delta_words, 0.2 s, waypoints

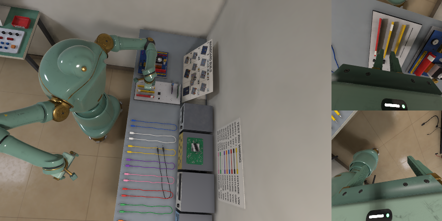R -345 1095 38, 0 100 0, -42 0 -91, 110. L 51 1264 587, 0 100 1, 7 -1 100, 18. Base. Camera 1371, 13 94 31, 99 -14 0

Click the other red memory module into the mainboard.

R right 0 tipaway 0 L left 14 down 33 near 36 tipnear 1 open 5 B500500500
